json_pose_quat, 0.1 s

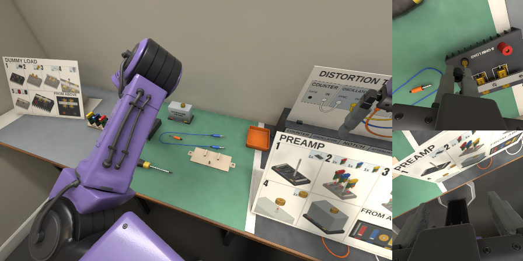R 477 -107 384, 0 0 -100, 0 -100 0, 94. L 411 575 106, 0 0 -100, 33 95 0, 15. Base. Head 36 46. Camera 116 47 623, 56 41 -72, 59 -81 0
{"right": {"position": [0.477, -0.107, 0.384], "rotation": [0.000, -1.000, 0.001, 0.000], "gripper": 0.094}, "left": {"position": [0.411, 0.575, 0.106], "rotation": [0.001, -0.166, -0.986, 0.001], "gripper": 0.015}, "base": [0.000, 0.000, 0.000], "head": [0.627, 0.799]}

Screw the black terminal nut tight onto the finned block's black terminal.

{"right": {"position": [0.477, -0.107, 0.385]}, "left": {"position": [0.415, 0.581, 0.098], "rotation": [-0.001, 0.082, -0.997, -0.001], "gripper": 0.000}}
